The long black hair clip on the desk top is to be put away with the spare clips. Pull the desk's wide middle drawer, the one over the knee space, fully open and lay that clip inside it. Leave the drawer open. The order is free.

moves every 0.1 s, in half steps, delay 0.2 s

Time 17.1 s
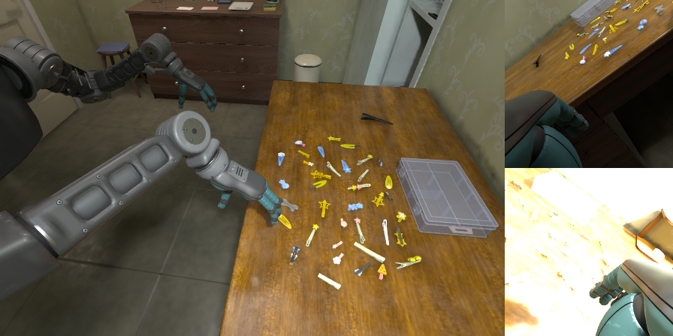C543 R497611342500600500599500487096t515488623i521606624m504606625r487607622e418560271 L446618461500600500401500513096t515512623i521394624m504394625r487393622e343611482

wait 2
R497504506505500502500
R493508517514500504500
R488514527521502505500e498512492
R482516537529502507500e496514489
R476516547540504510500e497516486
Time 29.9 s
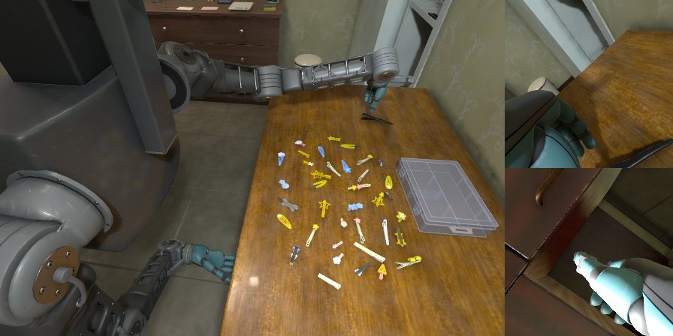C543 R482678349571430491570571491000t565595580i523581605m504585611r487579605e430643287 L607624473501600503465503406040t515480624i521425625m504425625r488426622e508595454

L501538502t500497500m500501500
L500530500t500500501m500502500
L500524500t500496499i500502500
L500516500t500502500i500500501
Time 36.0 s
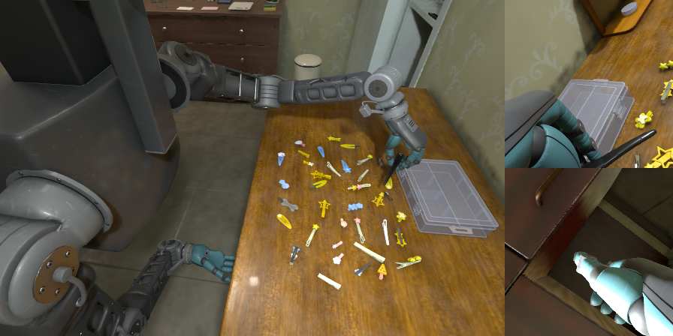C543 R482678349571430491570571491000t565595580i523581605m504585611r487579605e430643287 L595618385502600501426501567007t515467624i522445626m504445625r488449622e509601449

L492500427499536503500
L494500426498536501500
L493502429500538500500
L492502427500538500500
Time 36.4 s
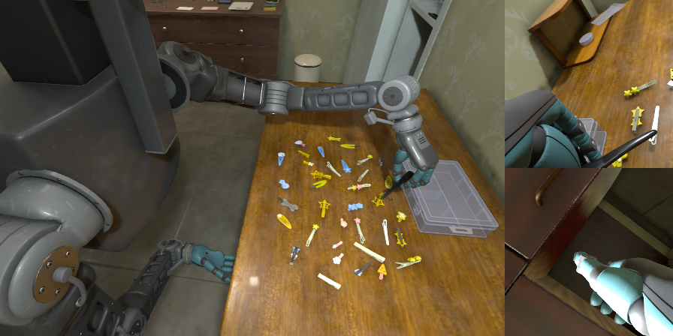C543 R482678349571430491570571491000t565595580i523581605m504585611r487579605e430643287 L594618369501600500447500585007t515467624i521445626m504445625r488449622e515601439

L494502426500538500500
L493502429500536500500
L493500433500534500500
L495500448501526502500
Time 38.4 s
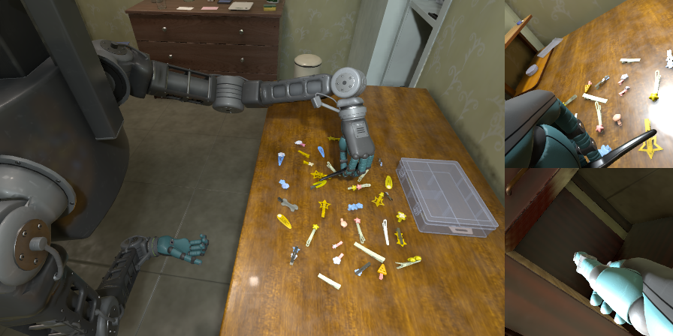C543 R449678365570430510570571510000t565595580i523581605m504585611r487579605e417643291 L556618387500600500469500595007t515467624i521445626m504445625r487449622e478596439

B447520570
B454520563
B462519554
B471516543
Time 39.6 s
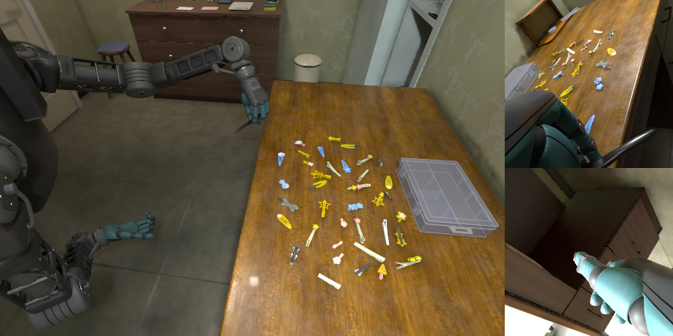C543 R403678384563430533562571533000t565595580i523581605m504585611r487579605e395643305 L497618440500600500439500579007t515467624i521445626m504445625r487449622e399596464

hold
hold
hold
hold
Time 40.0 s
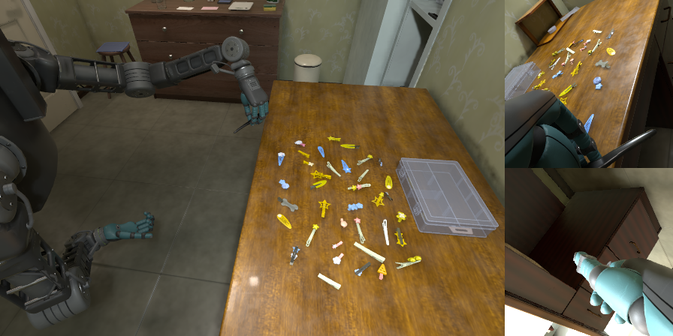C543 R402678384563430533562571533000t565595580i523581605m504585611r487579605e395643305 L496618441500600500439500579007t515467624i521445626m504445625r487449622e399596464

R517500493500504500500
R536500483500508500500
R562500471500514500500
R580500463500520500500
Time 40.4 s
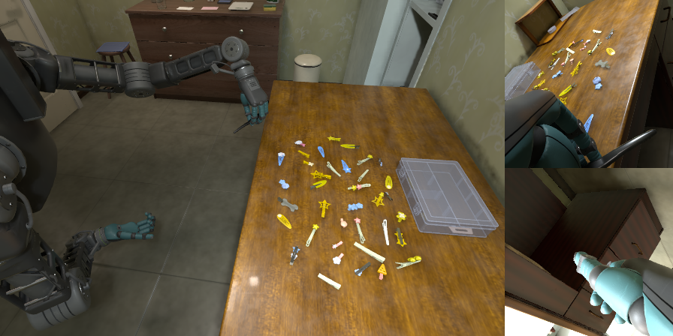C543 R404678383563430532563571532000t565595580i523581605m504585611r487579605e396643304 L496618441500600500439500579007t515467624i521445626m504445625r487449622e399596464

R592500459500522500500
R593500458500522500500
R595500457500524500500
R593500458500524500500
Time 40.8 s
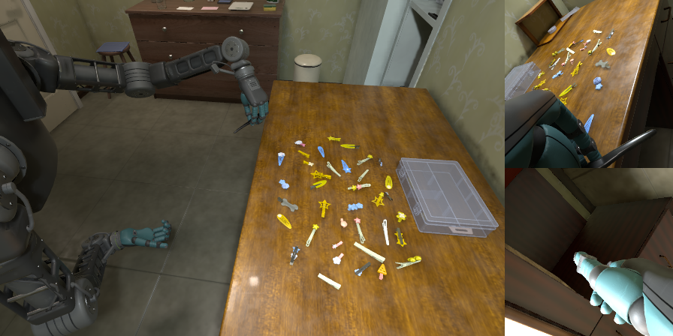C543 R422678375567430523567571522000t565595580i523581605m504585611r487579605e402643299 L496618441500600500439500579007t515467624i521445626m504445625r487449622e399596464

R593502458500522500500 Lt501485495m501502500r501503499
R593502458500522500500
R595500457500524500500
R595500457501524502500e537494489
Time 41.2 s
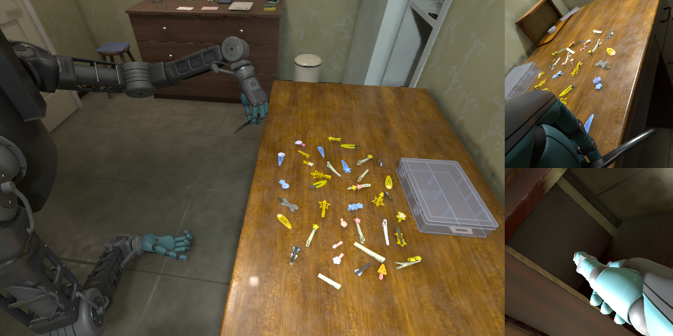C543 R442678365570429511570571511000t565595580i523581605m504585611r487579605e409642293 L496618441500600500439500579007t515467624i521445626m504445625r487449622e399596464

R593500458501522502500
R596500459500522500500
R595500462500522500500
R598500467500520500500
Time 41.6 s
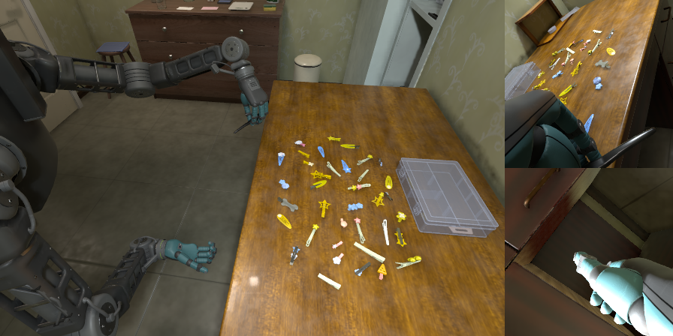C543 R463678356571430499570571499000t565595580i523581605m504585611r487579605e417641291 L496618441500600500439500579007t516467624i522445626m505444626r488450622e399596464

R599500473
R602500479
R601500481
R593500486
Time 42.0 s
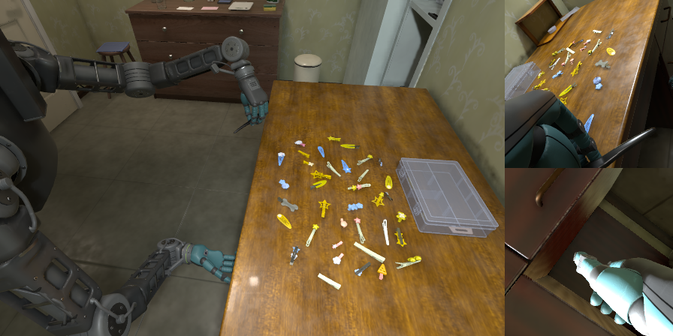C543 R484678349570429491570571491000t565595580i523581605m504585611r487579605e423639291 L496618441500600500439500579007t516467624i522445626m505444626r488450622e399596464

R570500491
R547500495501500502500
R523502497
hold
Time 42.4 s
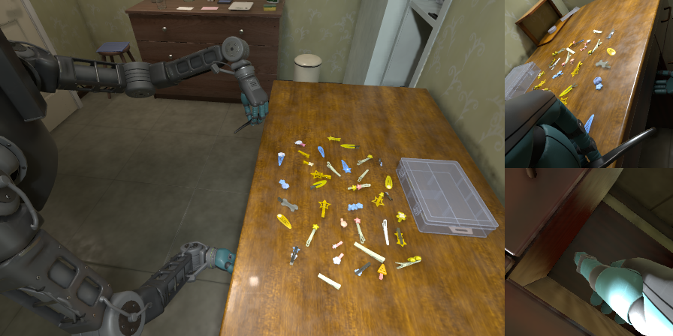C543 R502678346570429491570571491000t565595580i523581605m504585611r487579605e431637292 L496618441500600500439500579007t516467624i522445626m505444626r488450622e399596464

hold
hold
R497484499 L494500501500506500500
R497468499 L488500502500514500500
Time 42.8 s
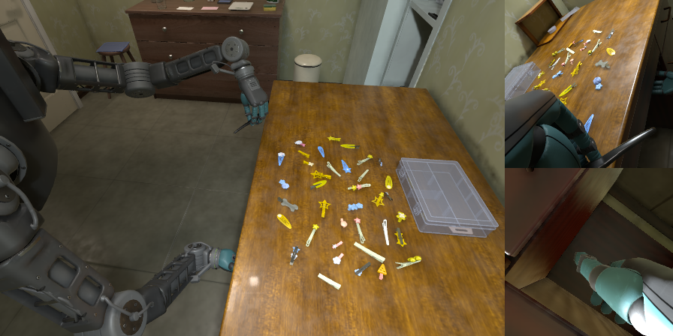C543 R504678345571430491570571491000t565595580i523581605m504585611r487579605e432637292 L496618441500600500439500579007t516467624i522445626m505444626r488450622e399596464

R496462500 L479500503500522500500
R489464501 L472500504500528500500
R478474505 L467500506500532500500
R468486504 L464500506500534500500
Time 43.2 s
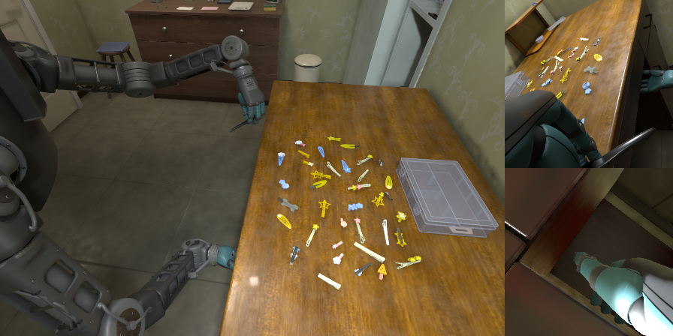C543 R503672345571430491570571491000t565595580i523581605m504585611r487579605e432636288 L493618441500600500449500586007t516467624i522445626m505444626r488450622e399596465

R451494506 L466500505498534501500t500486496m500503499
R434498509e483506498 L466500505499534503500
R414500513m501498500r500497500 L463500504501534502500
R403500514i500498499 L463500504500536500500
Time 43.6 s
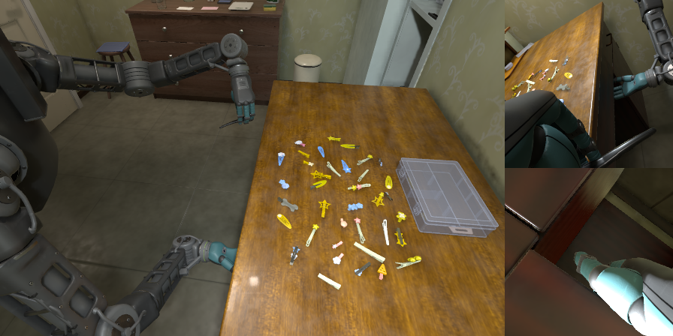C543 R495669346571430491570571491000t565595580i523582605m504586611r487581606e431636285 L486618442500600500472500596007t516467624i522445626m505445626r488450622e398596466

R396500513i500497499r500496500 L464502506500536500500
R394498514m500497500r500496499e436516503 L464502506501534502500
R397498515r500496499e413518504 L466500505501532502500e495488512
R397498515r500496499e408516507 L468500504500530500500e493480517
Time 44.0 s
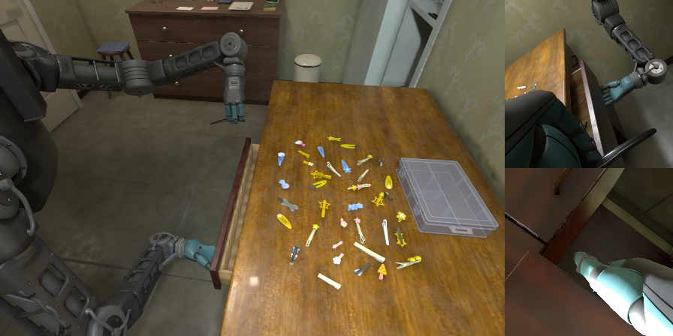C543 R475669349571430491570571491000t565595580i523581605m505585611r487580606e424638285 L478618443500600500498500600007t516467624i522445626m505445626r488450622e397595467

R395498516i500497500r500496499e403512510 L475500504500524500500e493482517
R397498515r500496499e404506511 L484500504501516502500e497488511
R398498517e407500514 L492500502e500494504
R401498515i500498499r500496499e425496518 L496500502498502501500
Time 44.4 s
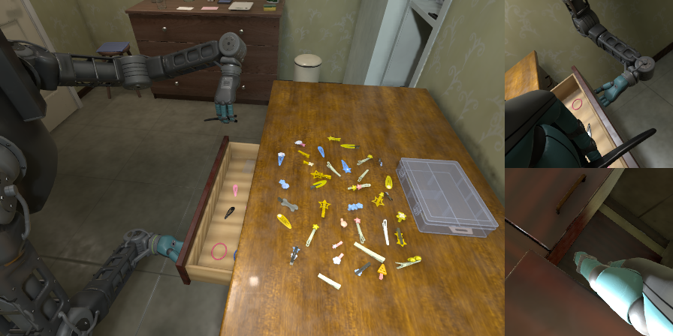C543 R454669352571430491569571491000t565595580i523581605m505584611r487579606e405641286 L472618444500600500518499598007t516467624i522445626m505445626r488450622e396592470

R408496516e446496518 L498500501
R419496514r500496499
R432496512
R440496512
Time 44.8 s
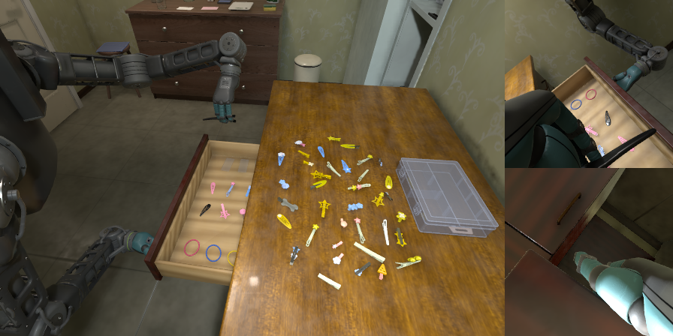C543 R434669354571430491569571490000t565595580i523580605m505584611r487579605e389640289 L472618444500600500520500598007t516467624i522445626m505445626r488450622e396591471

R447496511502500499500m500498501
R451496511i499499499
R457496510m499499501r500496500
R464496508
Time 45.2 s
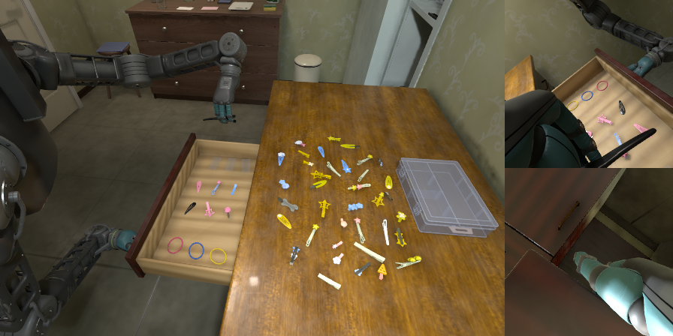C543 R422669356571430491569571490000t565595580i523580605m505584611r487579605e383640292 L472618444500600500520500598007t516467624i522445626m505445626r488450622e396591470

R469496510i500499500
R473496508e478494510
R481496508i500499500m500498501e482496505
Ri500498499e490498503
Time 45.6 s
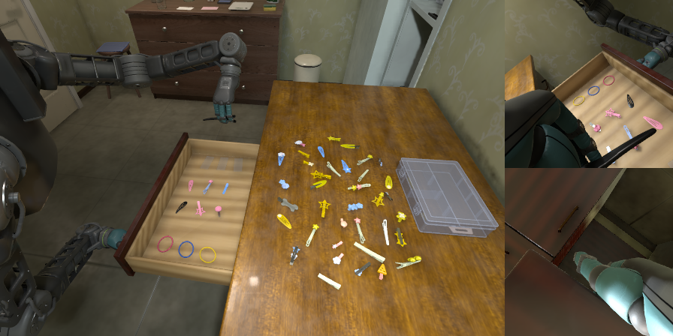C543 R415669357571430491569571490000t565595580i523581605m504585611r487579606e379639294 L472618444500600500520500598007t516467624i522445626m505445626r488450622e396591470

hold
Rr500493498
Ri500496498m501495499 Lt500485495m500503498
hold
Ri500495498r500492497 L495502503
Rm500495499 L491502505
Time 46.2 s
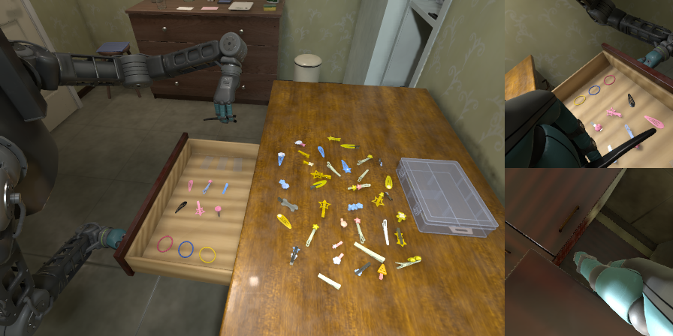C543 R415669357570429491570571490000t565595580i523582605m505586612r487580607e377639295 L472618444500600500520500598007t516467624i522445626m505445625r488450622e396591470

Ri500495498m500494499
Rr500492497
hold
Ri500495498m500494499
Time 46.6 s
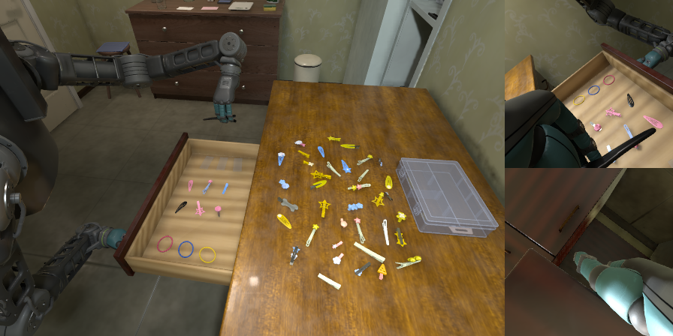C543 R415669357570429491570571490000t565595580i523581605m505585611r487579606e377639295 L472618444500600500520500598007t516467624i522445626m505445625r488450622e395591471

R489502506r500492497 L494508497
R494512506 L492520489e492500507
R493528504 L489538479e487502509
R483546502502498508500i499497499m500499500r500495498 L485556467
R464556497503498514500i499498499m500503500r500496498 L481572456
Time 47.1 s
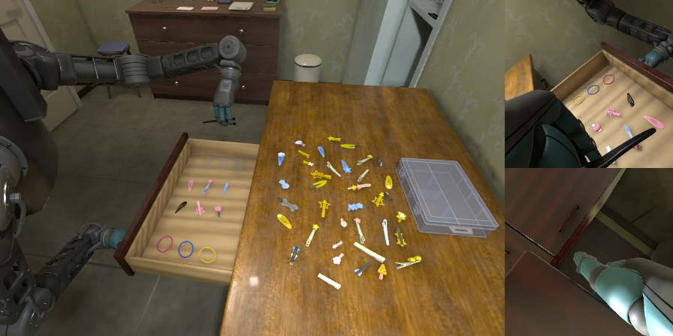C543 R416671357570429491571570490000t565595580i523578604m505580611r487576605e378639296 L471621442500600500520500598007t516467624i522445626m505445625r488450622e394592471

R443552488503500523500i500503501m500504501r500502501 L481580449
R436542483504500528500r500506502e474492503 L487580450
R445532487503500523500r500506502e488496500 L490582460
R464520492501500515500i500502501m500501500e498500501 L493582474
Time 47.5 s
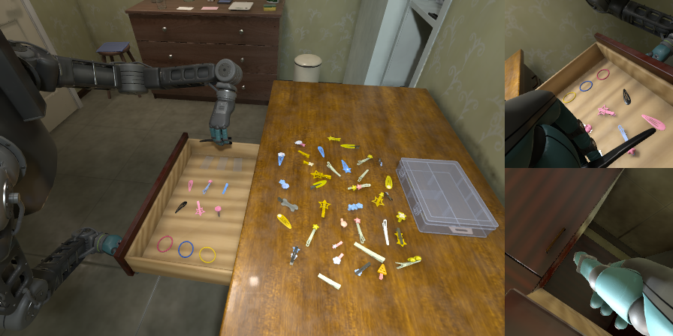C543 R407682356578438490562578492000t565595580i523578604m505583611r487573604e374638300 L468637433500600500520500598007t516467624i522445626m505445625r488450622e391598470

R483508498 L498580488
R497502499501500502500 L500574496
L499560498
L500546500
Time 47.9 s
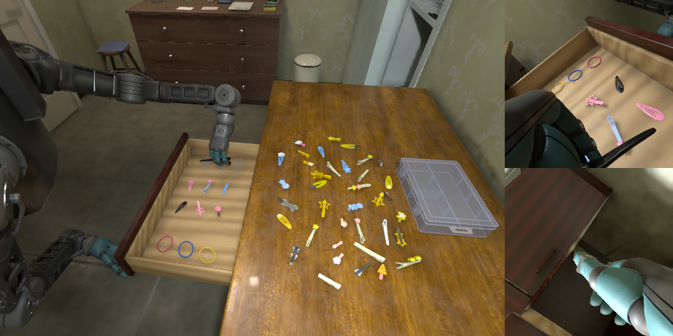C543 R400686354583446489554584493000t565595580i523580605m505584611r487578605e373637300 L467654428499600500520500598007t516467624i522445626m505445625r488450622e389605467

L500536500
R501500502 L500530500
L500526500
L500522500502500499500
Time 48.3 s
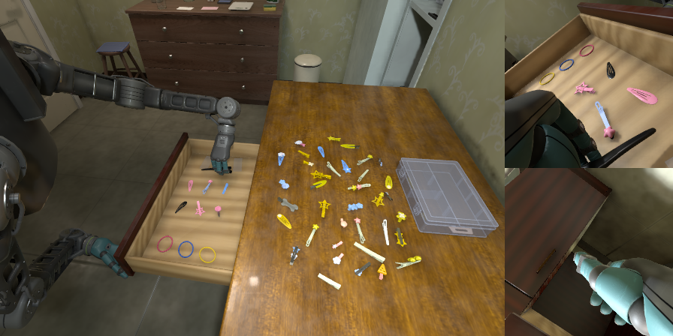C543 R401686354583446489554584493000t565595580i523580605m505584611r487578605e373637300 L467664428499600500520500598007t516467624i522445626m505445625r488450622e389608464

L500512500
hold
hold
hold
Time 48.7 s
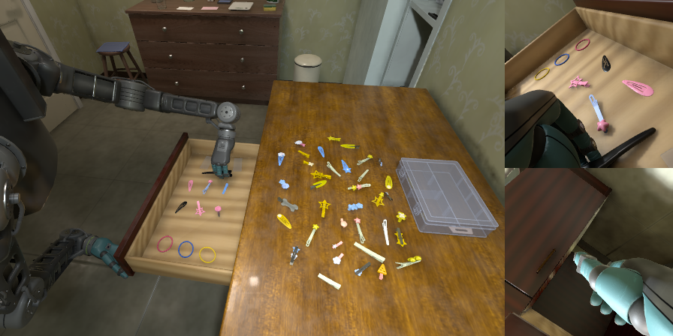C543 R401686354583446489554584493000t565595580i523580605m505584611r487578605e373637300 L467668428500600500520500598007t516467624i522445626m505445625r488450622e389610463

hold
hold
L504498500
hold
R500500500 L504498498
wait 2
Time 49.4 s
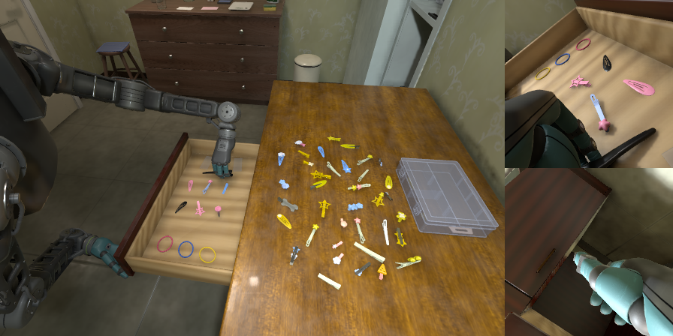C543 R401686354583446489554584493000t565595580i523580605m505584611r487578605e373637300 L467667428500600500520500598007t516467624i522445626m505445625r488450622e389609463

Lt500488497i499508497m500502500
Lt500495499i499503499m500501500r500501500
Lt500501500i500499500m500499500r500499500
Lt500503500i500497500m500497500r500497500
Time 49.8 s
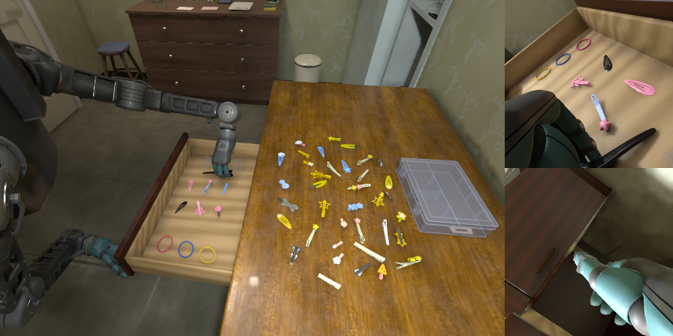C543 R401686354583446489554584493000t565595580i523580605m505584611r487578605e373637300 L467667428500600500520500598008t516467624i521445626m505445626r488450622e390609462

Lt500504500i501495500m500495500r500495500
Lt500510500i500486500m500487500r500484500
Lt500506500i500489500m500490500r501487500
Lt500503500r500491499
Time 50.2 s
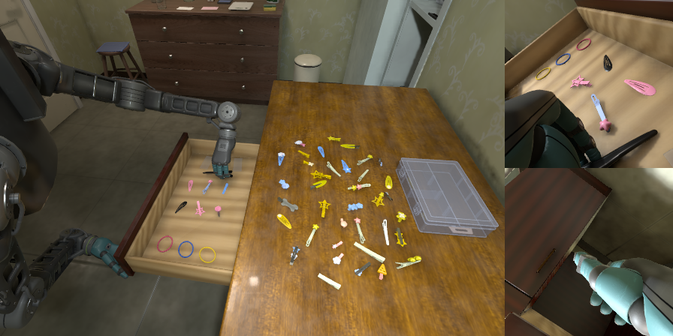C543 R401686354583446489554584493000t565595580i523580605m505584611r487578605e373637300 L467667428500600500520500598015t515471625i522441626m505441626r488446622e390609462

Lt500499500r500494500
hold
L500498500r500497500
L500484500
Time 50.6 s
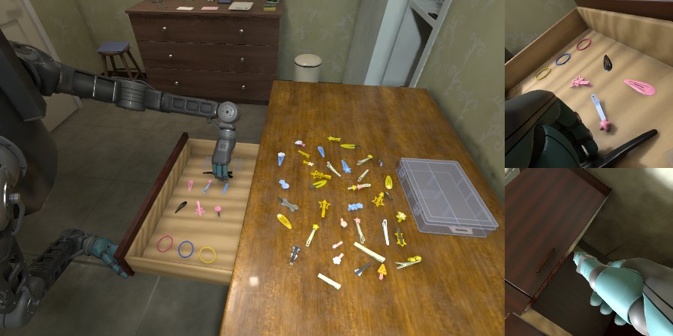C543 R401686354583446489554584493000t565595580i523580605m505584611r487578605e373637300 L467667428500600500520500598029t516476625i521432626m505432626r488433622e390609462

L500466500
L501448502
L501434502t499502500i500498500m499497500r500498500
L501418502
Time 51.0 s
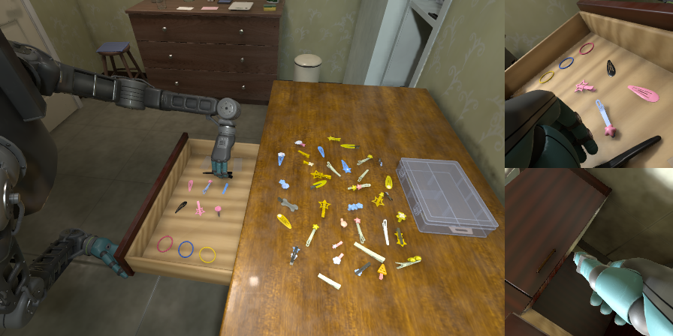C543 R401686354583446489554584493000t565595580i523580605m505584611r487578605e373637300 L467662428500600500520500598029t516475625i521432626m505432626r488431622e389609463

L502406504t500503500i500497500m500496500r500496500
L510402518t500503500i500497500m500497500
L514404531t500503500i500497500m500497500r500497500
L519410540t500504500i500496500m500497500r500497500
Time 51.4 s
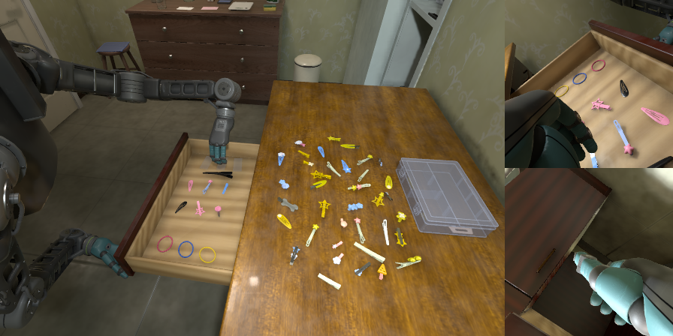C543 R401686354583446489554584493000t565595580i523580605m505584611r487578605e373637300 L468644429500600501520499598034t515477625i521429626m504429626r488428622e390604467

L519416540m500497500r500497500
L516434530t500503500i500497500m500497500r500497500
L511456519
L506480511
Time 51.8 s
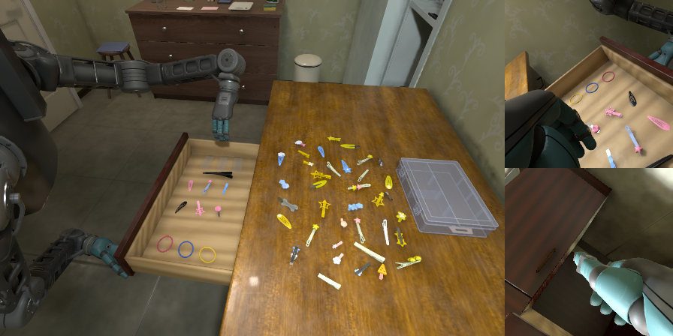C543 R401686354583446489554584493000t565595580i523580605m505584611r487578605e373637300 L471625437500600500520499598041t515481625i521425626m504425626r488425622e394596469

L502492504
hold
hold
hold
